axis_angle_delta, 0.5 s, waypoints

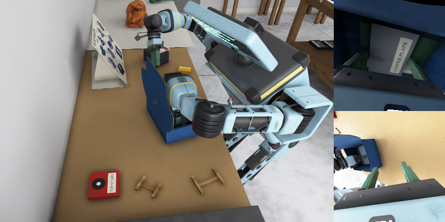R 362 -399 145, 13 52 -84, 0 -85 -53, 64. L 391 -111 23, -1 -1 -100, -1 -100 1, 110. Base. Camera 781 694 841, -31 -69 -66, -92 39 3

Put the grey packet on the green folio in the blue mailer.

right position: 0.0 0.0 0.0; rotation: -0.80 0.60 0.07 0.2
left position: 0.1 0.2 5.3; rotation: -0.40 -0.53 -0.75 0.3; gripper: 11.0
base: 0.0 0.0 0.0
